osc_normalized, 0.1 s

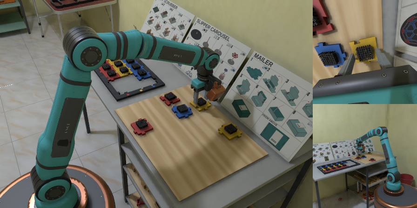R 794 -148 47, 0 0 -100, 99 -13 0, 58. Camera -84 -807 893, 52 58 -63, 76 -66 2

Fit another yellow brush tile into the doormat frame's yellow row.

[-0.002, 0.001, -0.010, 0.000, 0.000, 0.000, -0.06]
